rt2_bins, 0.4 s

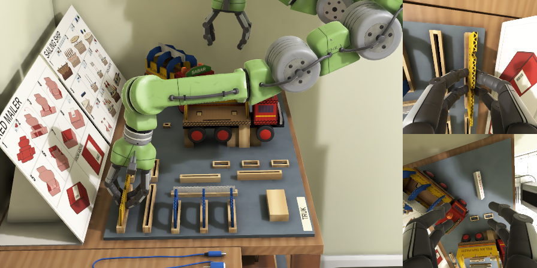R 475 -280 199, 9 0 -100, -97 21 -8, 70, tips 19 -43 147, 18 43 147, -18 43 146, -18 -42 147. L 712 289 42, 24 0 -97, 97 0 24, 0, tips 18 8 146, 18 -8 146, -18 -8 146, -18 8 146. Base. Camera 513 1531 833, 2 -89 -46, -100 -1 -3

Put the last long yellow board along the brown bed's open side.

0 128 128 128 128 128 128 114 128 128 128 128 128 128 128 128 128 128 128 128 124 122 155 127 129 137 255 128 128 128 128 128 128 128 128 128 128 128 128 128 128 128
